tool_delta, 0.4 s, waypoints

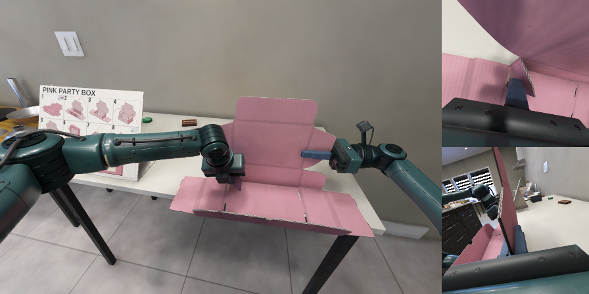R 246 297 427, -98 4 17, 17 1 99, 2. L 31 391 413, 24 90 37, 97 -19 -17, 0. Base. Camera 1212, 0 54 84, 100 0 0

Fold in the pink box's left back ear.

R493500500500497501498 L522534515520501509501 B500500500
